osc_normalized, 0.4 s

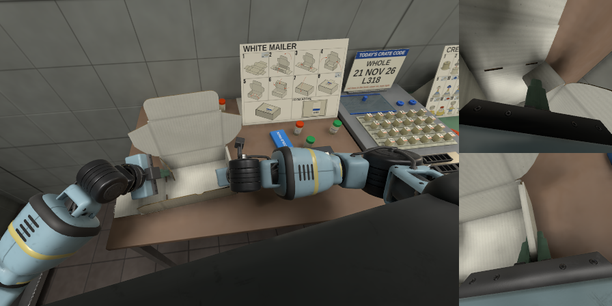R 477 -113 829, 55 -2 -83, -3 -100 0, 9. L 515 96 856, 48 -42 -77, 85 -1 53, 0. Base. Head -15 52. Camera 154 -19 1367, 60 -16 -79, -26 -97 0

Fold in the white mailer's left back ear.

[0.000, 0.000, 0.000, -0.010, -0.006, 0.007, 1.00, 0.179, -0.183, 0.018, 0.112, -0.004, 0.068, 1.00, 0.000, 0.000, 0.000, 0.000, 0.000]
